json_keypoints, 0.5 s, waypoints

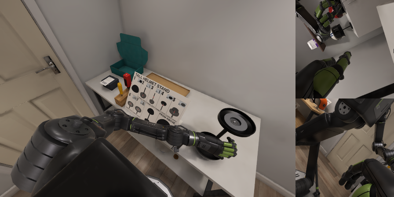R 258 -333 142, -18 33 -93, -42 83 37, 29, tips 15 25 124, 24 69 126, 7 69 125, -10 40 66, -21 39 59. L 443 -98 203, 91 -37 -19, 36 93 -11, 0, tips 64 -96 80, 23 -80 105, 4 -84 111, -13 -78 106, -32 -69 91. Base. Head 37 46. Camera 86 46 673, 55 42 -72, 60 -80 0
{"right": {"points": [279.4, -372.6, 253.1, 268.7, -353.5, 132.6, 248.1, -312.5, 151.0], "thumb": [15.3, 24.8, 124.3], "index": [23.8, 69.3, 125.6], "middle": [6.6, 69.2, 125.2], "ring": [-9.9, 40.0, 65.8], "little": [-21.2, 39.1, 59.1]}, "left": {"points": [334.4, -52.7, 225.4, 447.1, -88.2, 201.8, 439.9, -106.8, 204.0], "thumb": [64.5, -95.6, 79.7], "index": [23.0, -80.4, 105.0], "middle": [4.4, -84.4, 110.8], "ring": [-13.1, -78.2, 106.0], "little": [-31.7, -69.0, 90.8]}, "base": [0.0, 0.0, 0.000], "head": [0.644, 0.810]}

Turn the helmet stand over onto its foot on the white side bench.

{"right": {"points": [279.5, -372.5, 253.1, 268.8, -353.4, 132.6, 248.2, -312.4, 151.1], "thumb": [15.5, 24.8, 124.3], "middle": [6.6, 69.3, 125.1], "ring": [-10.0, 39.9, 65.8], "little": [-21.3, 39.4, 59.0]}, "left": {"points": [396.7, -72.4, 222.1, 509.3, -107.9, 198.4, 502.1, -126.5, 200.6], "thumb": [64.5, -96.3, 79.1], "index": [22.9, -80.0, 104.4], "middle": [4.4, -84.4, 110.7], "ring": [-13.3, -78.6, 106.2], "little": [-31.8, -69.0, 90.8]}, "base": [0.0, -0.1, 0.000]}
